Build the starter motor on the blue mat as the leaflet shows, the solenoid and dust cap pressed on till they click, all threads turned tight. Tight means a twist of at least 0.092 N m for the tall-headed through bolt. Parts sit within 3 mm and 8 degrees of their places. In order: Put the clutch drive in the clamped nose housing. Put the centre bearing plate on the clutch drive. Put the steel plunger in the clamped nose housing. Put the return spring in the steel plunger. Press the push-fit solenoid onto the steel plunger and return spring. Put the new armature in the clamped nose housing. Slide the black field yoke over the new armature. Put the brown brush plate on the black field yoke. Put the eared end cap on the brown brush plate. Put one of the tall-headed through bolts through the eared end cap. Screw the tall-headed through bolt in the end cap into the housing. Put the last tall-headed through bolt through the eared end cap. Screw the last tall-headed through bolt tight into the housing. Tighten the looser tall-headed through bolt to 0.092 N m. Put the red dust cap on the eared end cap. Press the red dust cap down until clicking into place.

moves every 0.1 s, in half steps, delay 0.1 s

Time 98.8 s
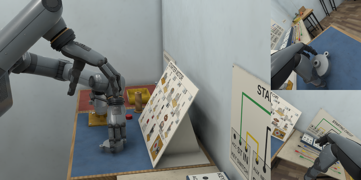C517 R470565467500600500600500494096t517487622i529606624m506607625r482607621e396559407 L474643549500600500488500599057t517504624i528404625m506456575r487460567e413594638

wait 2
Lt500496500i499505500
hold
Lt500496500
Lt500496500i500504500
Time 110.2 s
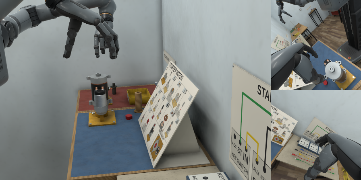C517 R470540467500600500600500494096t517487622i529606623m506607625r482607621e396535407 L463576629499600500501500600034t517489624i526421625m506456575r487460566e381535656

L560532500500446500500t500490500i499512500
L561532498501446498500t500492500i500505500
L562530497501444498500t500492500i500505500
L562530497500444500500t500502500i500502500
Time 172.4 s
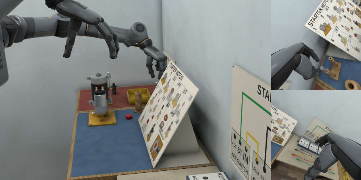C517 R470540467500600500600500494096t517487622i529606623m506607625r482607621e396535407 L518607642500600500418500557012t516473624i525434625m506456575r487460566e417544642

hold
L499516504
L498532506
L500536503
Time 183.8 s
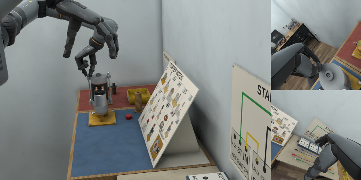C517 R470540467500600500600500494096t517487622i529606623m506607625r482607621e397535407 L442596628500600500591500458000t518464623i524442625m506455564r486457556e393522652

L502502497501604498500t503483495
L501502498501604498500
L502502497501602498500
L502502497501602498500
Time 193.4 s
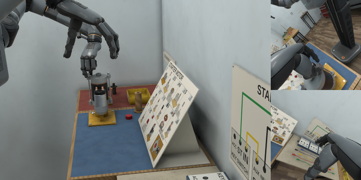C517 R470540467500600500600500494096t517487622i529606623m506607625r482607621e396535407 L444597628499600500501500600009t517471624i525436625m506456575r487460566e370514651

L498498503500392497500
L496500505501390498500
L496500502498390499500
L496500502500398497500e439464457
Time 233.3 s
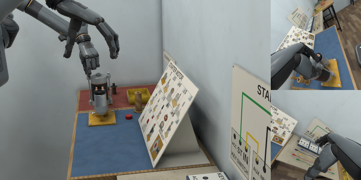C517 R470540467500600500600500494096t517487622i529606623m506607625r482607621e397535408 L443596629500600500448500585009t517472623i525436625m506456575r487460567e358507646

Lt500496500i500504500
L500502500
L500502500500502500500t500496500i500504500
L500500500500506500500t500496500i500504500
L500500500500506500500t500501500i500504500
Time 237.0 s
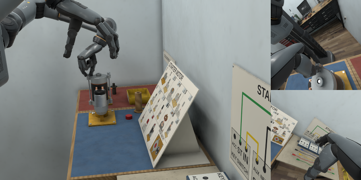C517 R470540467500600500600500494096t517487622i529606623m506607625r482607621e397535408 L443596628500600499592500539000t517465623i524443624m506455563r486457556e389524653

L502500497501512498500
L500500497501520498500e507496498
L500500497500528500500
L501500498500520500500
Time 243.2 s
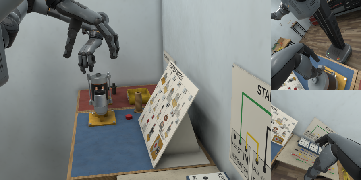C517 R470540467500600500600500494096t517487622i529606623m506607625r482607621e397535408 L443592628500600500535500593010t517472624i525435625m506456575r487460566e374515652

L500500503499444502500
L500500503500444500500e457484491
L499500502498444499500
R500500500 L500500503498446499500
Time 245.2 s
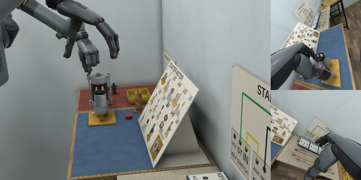C517 R470540467500600500600500494096t517487622i529606623m506607625r482607621e397535408 L443593629500600500439500579010t517472624i525435625m506456575r487460566e355505644

L500504500500516500500
L500504497500516500500
L501504498500516500500e510512510
L500504500502516501500
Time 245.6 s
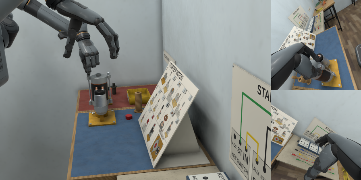C517 R470540467500600500600500494096t517487622i529606623m506607625r482607621e397535408 L443594629500600500450500586010t517472624i525435625m506456575r487460566e358507646

L500504500502514501500
L500504500500514500500
L500504497500516500500
L501504498500516500500
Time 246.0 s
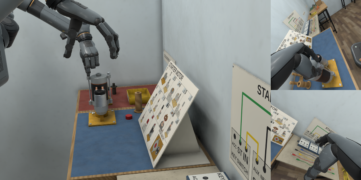C517 R470540467500600500600500494096t517487622i529606623m506607625r482607621e397535408 L443595629500600500460500592010t517472624i525435625m506456575r487460566e360508647

L500504500500516500500
L500506500500516500500
L500504500500514500500
L498504499500514500500
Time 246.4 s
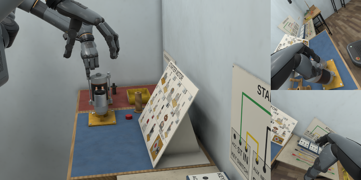C517 R470540467500600500600500494096t517487622i529606623m506607625r482607621e397535408 L443596629500600500471500596010t517472624i525435625m506456575r487460566e363510648

L501504498500514500500
hold
L500500500
hold
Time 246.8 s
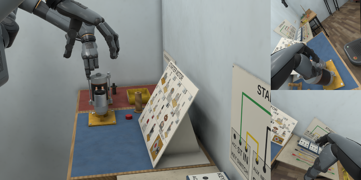C517 R470540467500600500600500494096t517487622i529606623m506607625r482607621e397535408 L444596629500600500477500597010t517472624i525435625m506456575r487460566e365511649

hold
L498498499t500495500i499505500
hold
L498498499500502500500t500495500i499505500
L500500500500506500500t500495500i499505500
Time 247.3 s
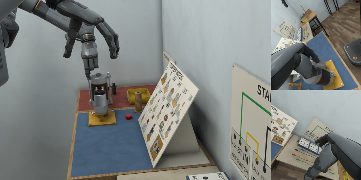C517 R470540467500600500600500494096t517487622i529606623m506607625r482607621e397535408 L443596628500600500477500597004t517468624i525439625m506456575r487460566e365510649

L501500498500506500500t500501500i499505500
L501500498500504500500t501498499i500502499
L500500500500504500500t502486496i499512495m500500498r500500499
L500500500500508500500t503474490i498522489m500500497r500500497
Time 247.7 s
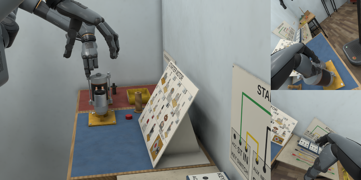C517 R470540467500600500600500494096t517487622i529606623m506607625r482607621e397535408 L443596628500600500482500598001t517467624i524443625m506456575r487460566e366511649

L500500500500516500500t503478492i499518491
L501498498501524498500t503481494i499517493m500500497r500500497
L500498497503530500500t504481493i499518492m500500497r500500497
L500498497502532501500t503477491i498521490m500500497
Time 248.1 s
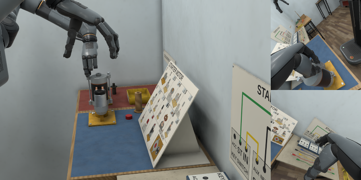C517 R470540467500600500600500494096t517487622i529606623m506607625r482607621e397535408 L443596628500600500499500600000t516465623i524443625m506456571r487460562e369513650

L500500497500530500500t504474489i498525487m500500497r500500497
L500500497500530500500t504471487i498527485m500500497r500500497
L500500497500530500500t504468485i497530483m500500497
L500500497500528500500m500500497r500499498
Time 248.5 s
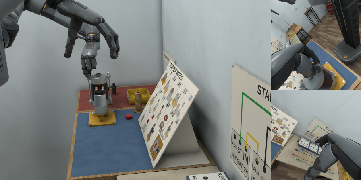C517 R470540467500600500600500494096t517487622i529606623m506607625r482607621e397535408 L443596628500600500518500598000t517465623i524443624m506456567r487460559e374515652

L500498497502518501500m500500497r500499498
hold
L498500499500502500500
Lm500499499r500499499
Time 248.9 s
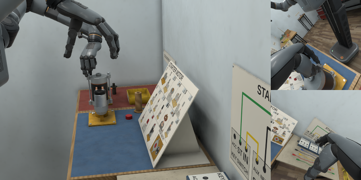C517 R470540467500600500600500494096t517487622i529606623m506607625r482607621e397535408 L443596628500600500528500596000t517465623i524443624m506456564r487459557e375516652

hold
Lt503475490i498523489
Lt501491497i500508497m500501500
Lt500501500i500499500r500501501
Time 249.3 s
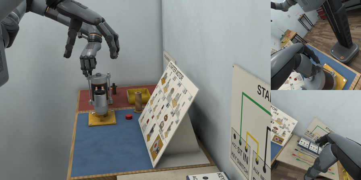C517 R470540467500600500600500494096t517487622i529606623m506607625r482607621e397535408 L443596628500600500528500596000t517466623i524443625m506455563r487458556e375516652

Lt500501500i500499500
Lt500501500i500498500
Lt500501500i500498500
Lt500505500i501494500m500500502r500500501
Lt500506500m500500506r500501505
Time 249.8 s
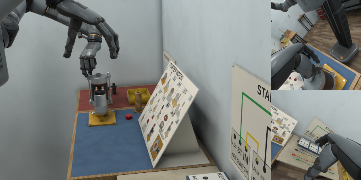C517 R470540467500600500600500494096t517487622i529606623m506607625r482607621e397535408 L443596628500600500529500596004t517469624i525440625m506456564r487459557e375516652

Lt500504500m500499507r500501505
Lt500501500m500500506r500501506
Lm500500505r500500505
Lm500501504
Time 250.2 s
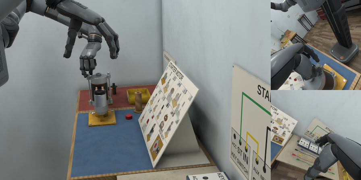C517 R470540467500600500600500494096t517487622i529606623m506607625r482607621e397535408 L443596628500600500529500596011t517473624i525435625m506456571r487460563e375516652

L500498500m500500503
Lr500500501
hold
L500496500
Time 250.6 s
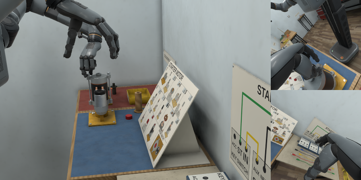C517 R470540467500600500600500494096t517487622i529606623m506607625r482607621e397535408 L443596628500600500529500596011t517473624i525435625m506456574r487460566e375516652

L500488500500494500500
L502472501500464500500
L500460503500432500500e436470485
L498458503498416499500
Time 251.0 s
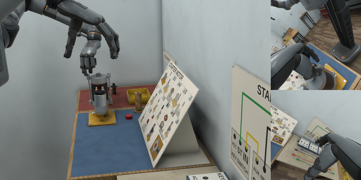C517 R471540467500600500600500494096t517487622i529606623m506607625r482607621e397535408 L444592628500600501510499599011t517473624i525435625m506456575r487460566e368512650

L496466502498418499500
L496482502497450500500
L502494501498484499500
L504500501500498500500
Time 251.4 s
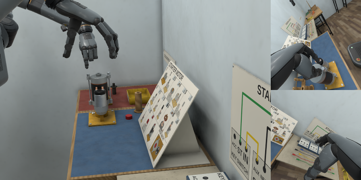C517 R470540467500600500600500494096t517487622i529606623m506607625r482607621e397535408 L443586628500600500464500593011t517473624i525435625m506456575r487460566e358507646

hold
hold
hold
hold
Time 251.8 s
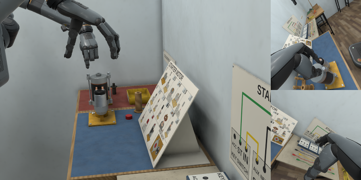C517 R470540467500600500600500494096t517487622i529606623m506607625r482607621e397535408 L443586628500600500464500593011t517473624i525435625m506456575r487460566e358507646

hold
L500500500
hold
hold
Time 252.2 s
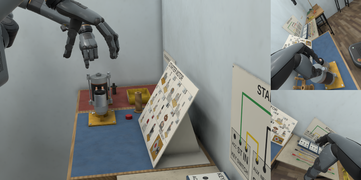C517 R470540467500600500600500494096t517487622i529606623m506607625r482607621e397535408 L443586628500600500464500593011t517473624i525435625m506456575r487460566e358507646

hold
L504480501500494500500t500499500
L513466502500486500500
L530484503500470500500
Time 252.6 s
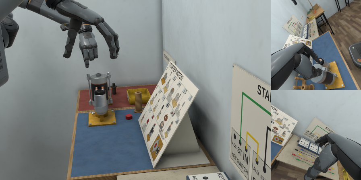C517 R470540467500600500600500494096t517487622i529606623m506607625r482607621e397535408 L444583629500600500461500592010t517473624i525435625m506456575r487460566e357506645

L545514506500452500500
L556528509498444499500
L558530509498442499500
L554530508500444500500
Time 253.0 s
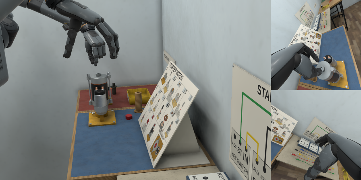C517 R470540467500600500600500494096t517487622i529606623m506607625r482607621e397535408 L454586630500600500431500573010t517472624i525435625m506456575r487460566e360506646

L551528505500448500500
L539520504500458497500
L526514502500470497500e512506504
L513506502
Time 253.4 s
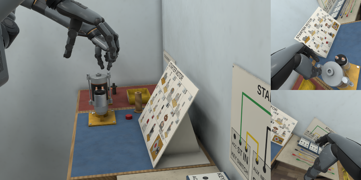C517 R470540467500600500600500494096t517487622i529606623m506607625r482607621e397535408 L464591631500600500410500544010t517472624i525435625m506456575r487460566e365507647

L504502501501496498500
hold
hold
L500500500500508500500
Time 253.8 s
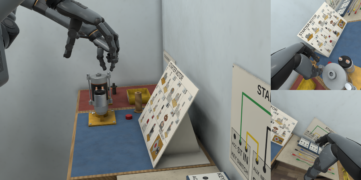C517 R470540467500600500600500494096t517487622i529606623m506607625r482607621e397535408 L465592632500600500409500541010t517472624i525435625m506456575r487460566e365507647

L500502500500516500500
L500504500500518500500
L500504500500516500500
L502504501500516500500
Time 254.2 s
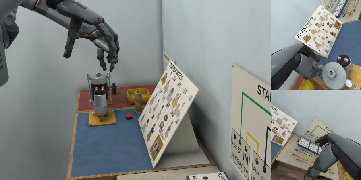C517 R470540467500600500600500494096t517487622i529606623m506607625r482607621e397535408 L465593632500600500414500550010t517472624i525435625m506456575r487460566e366509649

L500504500502518501500
L500504500500518500500
L501502498500516500500
L501504498500516500500
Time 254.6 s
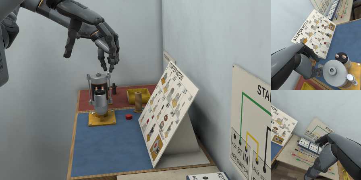C517 R470540467500600500600500494096t517487622i529606623m506607625r482607621e397535408 L465593632500600500421500561010t517472624i525435625m506456575r487460566e369511650

L500504500500518500500
L500504500500518500500
L500504500500516500500
L500504500500516500500
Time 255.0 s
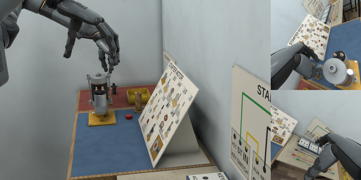C517 R470540467500600500600500494096t517487622i529606623m506607625r482607621e397535408 L465594631500600500430500571010t517472624i525435625m506456575r487460566e371513651

L500504500502518501500
L500504500502518501500
L500502500500516500500
L501502498500516500500
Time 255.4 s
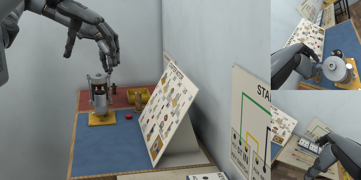C517 R470540467500600500600500494096t517487622i529606623m506607625r482607621e397535408 L465595632500600500440500580010t517472624i525435625m506456575r487460566e374515652

L501504498500516500500
L500504500500518500500
L500504500500518500500
L500502500500516500500
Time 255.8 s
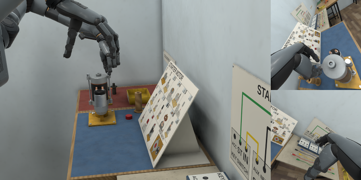C517 R470540467500600500600500494096t517487622i529606623m506607625r482607621e397535408 L466596632500600500451500587010t517472624i525435625m506456575r487460566e377517652

L501502498500516500500
L501504498500516500500
L500504500500514500500
hold
